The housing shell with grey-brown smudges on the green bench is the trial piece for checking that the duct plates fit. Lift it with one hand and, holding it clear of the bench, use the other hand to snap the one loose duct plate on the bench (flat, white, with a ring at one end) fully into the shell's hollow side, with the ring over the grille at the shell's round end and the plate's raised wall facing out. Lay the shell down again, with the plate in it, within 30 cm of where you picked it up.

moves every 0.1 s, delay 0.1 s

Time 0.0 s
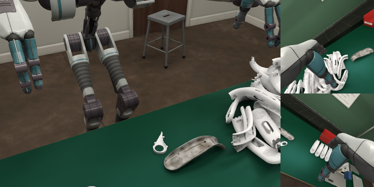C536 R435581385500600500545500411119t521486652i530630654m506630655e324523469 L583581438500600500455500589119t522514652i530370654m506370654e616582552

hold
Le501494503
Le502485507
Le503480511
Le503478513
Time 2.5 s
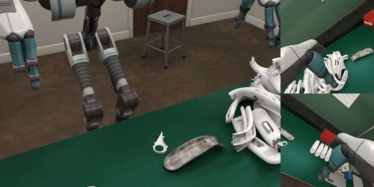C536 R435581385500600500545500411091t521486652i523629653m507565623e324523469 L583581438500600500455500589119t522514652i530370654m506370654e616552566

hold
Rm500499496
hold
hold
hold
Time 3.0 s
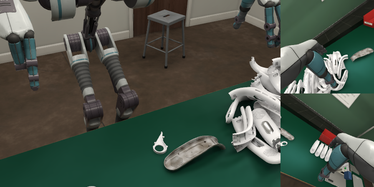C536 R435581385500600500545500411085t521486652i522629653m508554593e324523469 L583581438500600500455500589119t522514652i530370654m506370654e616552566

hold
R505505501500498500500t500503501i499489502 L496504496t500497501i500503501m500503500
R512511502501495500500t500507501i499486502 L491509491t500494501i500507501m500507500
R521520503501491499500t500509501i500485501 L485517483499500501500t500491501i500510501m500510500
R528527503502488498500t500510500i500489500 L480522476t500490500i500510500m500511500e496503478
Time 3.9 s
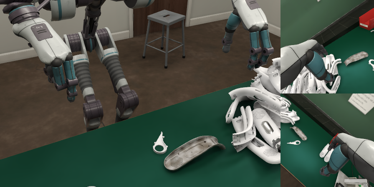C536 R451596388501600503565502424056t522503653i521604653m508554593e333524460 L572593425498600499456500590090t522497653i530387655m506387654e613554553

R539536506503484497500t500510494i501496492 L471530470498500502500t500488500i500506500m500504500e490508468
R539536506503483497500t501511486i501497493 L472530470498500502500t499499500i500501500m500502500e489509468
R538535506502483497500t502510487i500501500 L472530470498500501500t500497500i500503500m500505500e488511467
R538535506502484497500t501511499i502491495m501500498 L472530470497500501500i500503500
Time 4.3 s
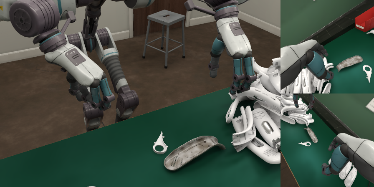C536 R470613391502600508583503444034t523519644i524594639m508554593e344527448 L558608410495600497456501590074t521488653i530394655m506394654e609558538

R538536506503484498500t499497503i500499498m500501500 L473531472498500502500t501484499i500510499m500505499e486513469
R539536506503484498500t500499494 L475532474498501502500t500499500i500499500m500501500e487513473
R539536506502484497500t500498492m500500501 L480534479i500499500e490516479
R538536506502484497500t501500494 L485537485e492519483
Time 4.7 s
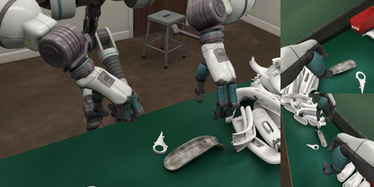C536 R486628394501599512594503466031t523522639i524592637m508555593e358536436 L547621398493600494457502590065t522482653i530397655m506397654e603563525

R536533506502485498500t501500497i500501500 L492536491e495518489
R533530505502486498500 L496535496e498518494
R525522504501490498500 L498527499499500501500e500514498
R516515503501494498500 L498517500
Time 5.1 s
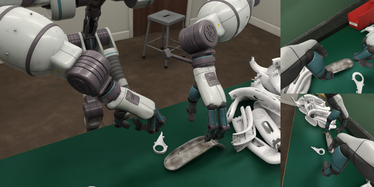C536 R501641396500599515599502487031t524523635i524594637m508554593e372549426 L543636395492600494457502590070t521487653i530396655m506397654e601571519

R507505501501497499500 L499506500
hold
L500500500
R500500500
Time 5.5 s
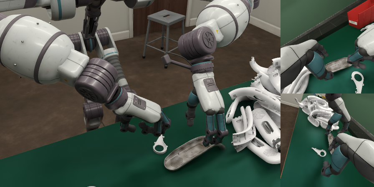C536 R503644397501599516600501491031t524523635i524594637m508554593e376554423 L543639395492599493456503590070t521487653i530396655m506397654e601573519

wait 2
R500500501 L499505500t500498500i500501500m500502500
L499511499t500499500i500500499m500501500
L498519498t500496500i500502500m500501500
L498524497500499499500t500499500i500501500m500501500e497510495
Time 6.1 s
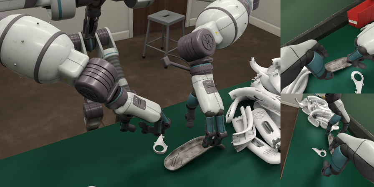C536 R503644397501599516600501491031t524523635i524594637m508554593e376554424 L543641395492599493457503590069t521486653i530397655m506398654e601575518

L498525497e496510494
L499522498t500497500i500503500m500502500e498510497
R500500500 L499516499t500499500i500501500e499508499
L499510500t500498500i500501500
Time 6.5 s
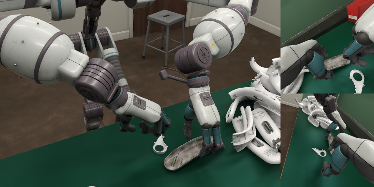C536 R504644397501599516600501491031t524523635i524594637m508554593e376553424 L542651393493600493456503590065t522484653i530399655m506399655e599579516

L499504499t500501500i500501500m500501500
hold
L500500500
Lt500499500i500502500m500502500
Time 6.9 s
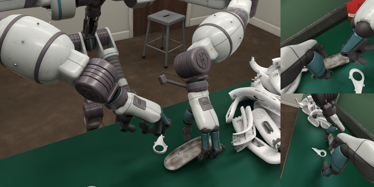C536 R504644397501599516600501491031t524523635i524594637m508554593e376553423 L542654393493600493456503590063t522484653i530400655m506400655e599581516

Lt500495500i500505500m500505500
Lm500505500
Lt500496500i500505500m500505500
Lt500496500i500505500m500505500
Lt500496500i500505500m500505500
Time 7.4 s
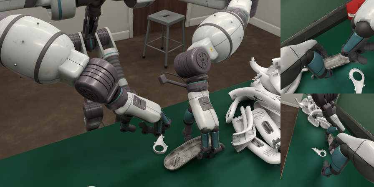C536 R504644397501599516600501491031t524523635i524594637m508554593e376553423 L542654393493600493456503590055t522480653i530405655m506405655e599581516

Lt500501500i501500500m500505500
Li500499500m500505500
Lt500497500i500502500m499500500
Lt500494499i500504499
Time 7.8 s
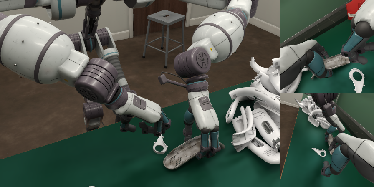C536 R504644397501599516600501491031t524523635i524594637m508554593e376553423 L542654393493600493456503590050t522479654i530408655m506410655e599581516

hold
Lm501502499
Li500503500
hold
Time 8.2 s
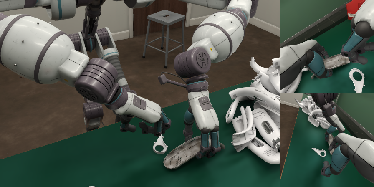C536 R504644397501599516600501491031t524523635i524594637m508554593e376553423 L542654393493600493456503590048t521477653i530409654m505410655e599581516

Lm500501500
hold
L498498499
L497496498
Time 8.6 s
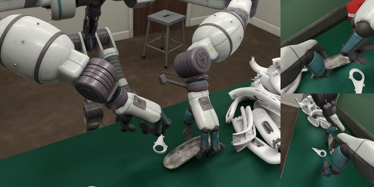C536 R504644397501599516600501491031t524523635i524594637m508554593e376553423 L542654393493600493456503590047t522477653i530409655m506410654e599581516

L495491496
L493486494
L492481491
L493477489500500501500e494488492
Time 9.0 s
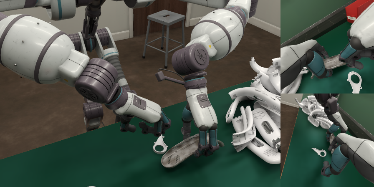C536 R504644397501599516600501491031t524523635i524594637m508554593e376553423 L540650392493600493456503590047t522477653i530409655m506410654e598579514

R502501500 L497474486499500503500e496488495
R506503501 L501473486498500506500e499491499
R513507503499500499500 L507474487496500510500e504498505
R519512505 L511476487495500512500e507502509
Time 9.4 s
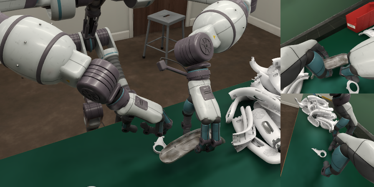C536 R505645398501599516600500491031t524523635i524594637m508554593e377554423 L538638385487599491456502590047t522477653i530409655m506410654e596575512

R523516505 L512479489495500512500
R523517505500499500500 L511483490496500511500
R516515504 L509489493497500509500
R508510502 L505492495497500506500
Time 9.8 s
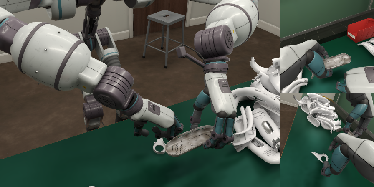C536 R514651400501599516600500492031t524523635i524594637m508554593e386556421 L542630380471594485456500590047t522477653i530409655m506410654e599576516

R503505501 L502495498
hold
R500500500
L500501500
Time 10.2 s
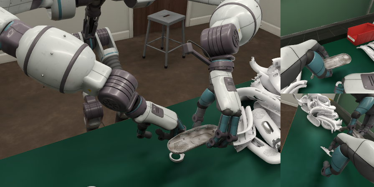C536 R516653400501599516600500492031t524523635i524594637m508554593e388557420 L543628380467593483456500590047t522477653i530409655m506410654e600578517

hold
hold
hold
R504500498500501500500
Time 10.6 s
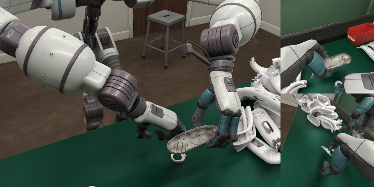C536 R516653400501599516600500492031t524523635i524594637m508554593e388557420 L543628380467593483456500590047t522477653i530409655m506410654e600578517

R508500495
R514500491500502500500
R519501487499502500500e516508496
R521501486499503500500e518513496
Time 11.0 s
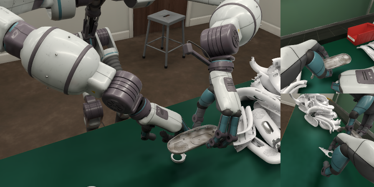C536 R520653397502599515599500490031t524523635i524594637m508554593e392557420 L543628380467593483456500590047t522477653i530409655m506410654e600578517

R520501486500503501500e519512496
R516499489500502500500e514508498 Le500497500
R511501494e509509498 Lt502498500m500502499
R506498495499501500500e505504499 L497498501500500501500
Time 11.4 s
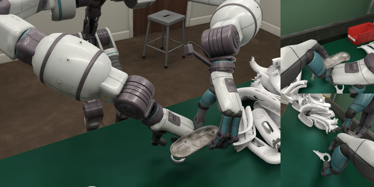C536 R528654392502599515599500486031t524523635i524594637m508554593e398563418 L544628379467593483455500589046t520475652i530406655m506410655e600578517

Lt502499501m500501500
R501499499
Lt501500500
Lm500501500
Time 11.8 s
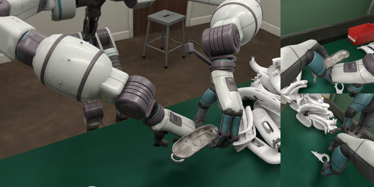C536 R528654392503599514599499485031t524523635i524594637m508554593e398564418 L544628379467593483455500589045t520473653i530405655m506410655e600577518

hold
R501499500
R502502499
R503507499502500502500e506512498
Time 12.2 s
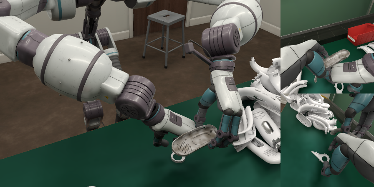C536 R529654392503599514599499485031t524523635i524594637m508554593e399564418 L543628379467593483455500589045t520473652i530405655m506410655e600577518

R504512498e505524497
R504516497502500502500e505529497
R503518498e505524498
R502516500e503519499
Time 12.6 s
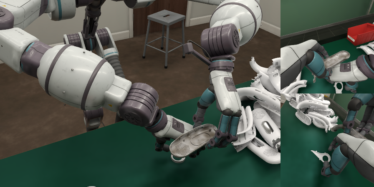C536 R530659391502599516599501485031t524523635i524594637m508554593e400572417 L543628380467593483455500589047t520476653i530407655m506411655e600577517

R501510501e502514499 Lt501497500
R500507501
R500503500 L500500500
R500502500
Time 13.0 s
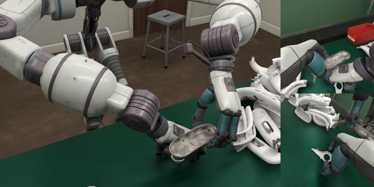C536 R530664391501599516599501485031t524523635i524594637m508554593e400578417 L543628380467593483455500589047t520477653i530408655m506411655e600577517

hold
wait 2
R500501500
R500503500
R500504500
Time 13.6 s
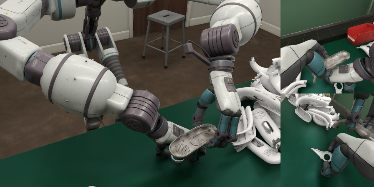C536 R530664391501599516599501485031t524523635i524594637m508554593e400578417 L543628380467593483455500589047t520477653i530408655m506411655e600577517

R500504500t500502499i500498499
Rt500505499i501495499
R499503500t500502500i500498500m500500499
Rt500503499i500497499m500499496
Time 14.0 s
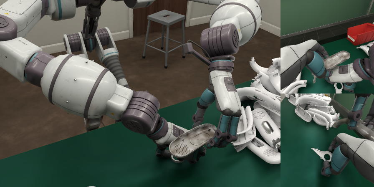C536 R531665391501599516599501485028t524525634i524592635m508554593e401579417 L543628380467593483455500589047t520477653i530408655m506411655e600577517

Ri500498499
R499503500t500503499i500496499m500500496
Rt500503499m500500496
R500503500i500497500m500500496
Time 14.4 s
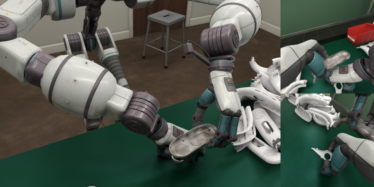C536 R530665391501599516599501485024t524527633i525589634m509554589e400579417 L543628380467593483455500589047t520477653i530408655m506411655e600577517

Rm500500496
Rt500503500m500500496
Ri500497500m500501497
R500504500
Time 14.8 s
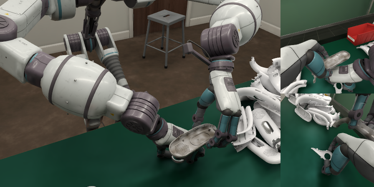C536 R530665391501599516599501485023t524528633i525588634m509554583e400579417 L543628380467593483455500589047t520477653i530408655m506411655e600577517

hold
Rt500502500i500498500
R500503500m500500501
Ri500497500
Rt500503500m500501500
R500504500
Rm500500499
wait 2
R499500500
R496499501t500502500i500498500
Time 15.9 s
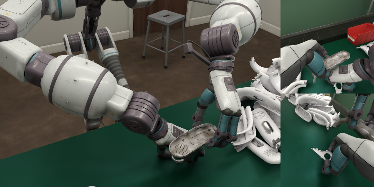C536 R530665391501599516599501485023t524528633i525588634m509555581e401579417 L543628380467593483455500589047t520477653i530408655m506411655e600577517

R490495504m500500501
R483490507t500501500i500498500m500500502
R474484509500501500500m500500503
R467481511500503500500
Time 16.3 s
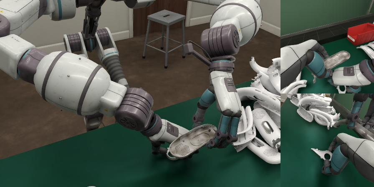C536 R526663392501599516599501485023t524528633i525588635m509555582e396577417 L543628380467593484455500590047t520477653i530408655m506411655e600577517

R465476508501506500500m500500502
R468470504501508500500
R476462497501510501500
R483455493501512501500t501502499i500499499
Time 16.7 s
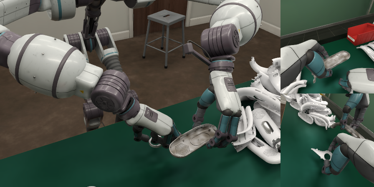C536 R513653396503599516597501478024t524528634i525588635m508555585e380568420 L543628380467593483455500589047t520477653i530408655m506411655e600577518

R490453488500514500500e484472509
R494455483500515500500m500500501
R499462475501516500500
R504469468500517500500
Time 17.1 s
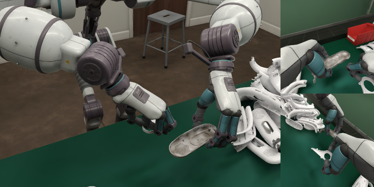C536 R507634391506599515591501458023t525528633i525589635m508555585e373555424 L543628380467593483455500590047t520477653i530408655m506411655e600577517

R509478461500517501500
R513483457500517501500
R515487459499516500500
R516489465499515500500e526492497
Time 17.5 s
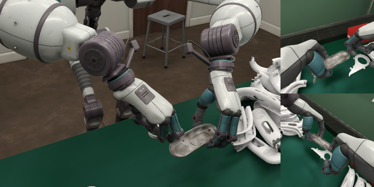C536 R511623375510598515578502437023t525528633i525589635m508555586e380547424 L543628380467593483455500589047t520477653i530408655m506411655e600577517

R517494478499511500500e525494497
R519498491499507500500e521495498
R516500500e514499498
R511502504e507503498
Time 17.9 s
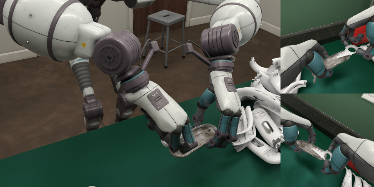C536 R519620365512598513566502425023t525528633i525589635m508555586e390545423 L543628380467593483455500589047t520477653i530408655m506411655e600577517

R505503503e501504499
hold
hold
R500499500
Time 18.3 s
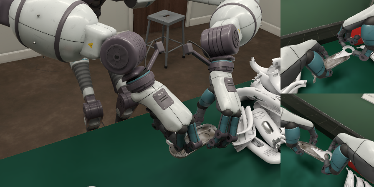C536 R521621366512599512566501425023t525528633i525589635m508555586e392546422 L543628380467593484455500589047t520477653i530408655m506411655e600577517

hold
hold
R500501502500501500500 L499500501500501500500
R501502504500502500500 L499500502500502500500
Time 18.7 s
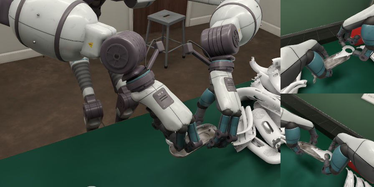C536 R521621366512599512566501424023t525528633i525589635m508555586e392546422 L543628380467593483455500590047t520477653i530408655m506411655e600577517

R502502508500502500500e499500500 L499500504499504500500
R502503511500503500500e498504499 L498500505499505499500
R502504513500504500500e497505499 L497500506499506499500
R502504513501505500500e497502500 L496500506499507500500
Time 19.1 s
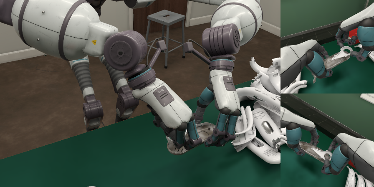C536 R522622370513599511562501422023t525528633i525589635m508555586e391546423 L542628381467593485461501592047t520477653i530408655m506411655e601578519

R503503513501504500500e499500500 L497499506498507500500
R503503512500503500500e500497501 L498500506499506500500
R502502509500503500500 L498500505499504500500
R502501506 L498501503500503501500
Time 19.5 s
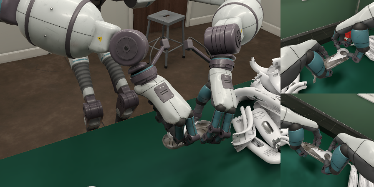C536 R523623375514598511558501418023t525528633i525589635m508555586e391546423 L541628384466593486470503595047t520477653i530408655m506411655e602578521

R501501503 L499500501
hold
hold
Rt499501500
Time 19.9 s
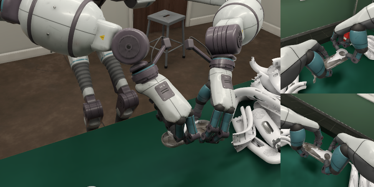C536 R523623376514598511557501418023t525528633i525589635m508555586e391545423 L540628385465593487472503596047t520477653i530408655m506411655e603579522

hold
hold
R500502500500501502500
R500504500501501504500
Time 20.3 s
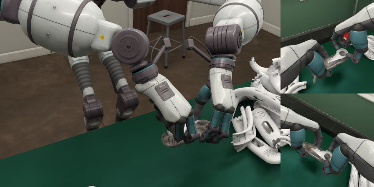C536 R523623376514598511557501418024t524528633i525589635m508555586e391545423 L540628385464593487472503596047t520477653i530408655m506411655e603579522

R501505500501500505500e508503498
R501505500500500505500e507507497
R500505500499500504500e507507497
R500503500499500503500e503506498
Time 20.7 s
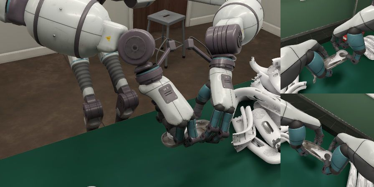C536 R523626376507599512556506417024t524528633i525589635m508555586e394546422 L540628384464593487472503596047t520477653i530408655m506411655e603579522

Re500504499
hold
R500500500
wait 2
R500501500500501499500
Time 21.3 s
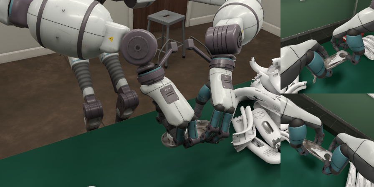C536 R523626376505599511556507417024t524528633i525589635m508555586e395548421 L540628385464593487472503596047t520477653i530408655m506411655e603579522

hold
R500502500500501499500
hold
hold
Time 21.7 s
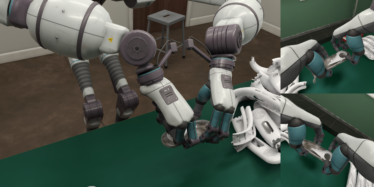C536 R523627376506599511555506417024t524528633i525589635m508555586e395548421 L540628385464593487472503596047t520477653i530408655m506411655e603579522

hold
Rt500501500i500499500
Rt500499500i500501500
hold
Rt500499500i500501500
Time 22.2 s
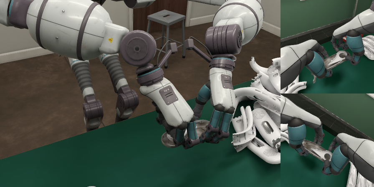C536 R523627376507599511555506416025t524527634i525589635m508555586e395548421 L540628385464593487472503596047t520477653i530408655m506411655e603579522

Rt500499500
Rm500500503
Rm500500505
R500498500m500500505
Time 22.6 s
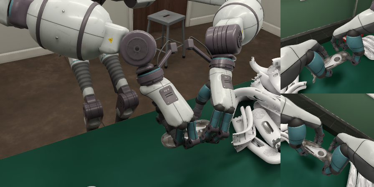C536 R523627376507599511555506416026t524526634i525590635m508555587e395548421 L540628385464593487472503596047t520477653i530408655m506411655e603579522

R500495500
R498491498501501499500m500500502
R495488497503503499500
R490487494506505499500
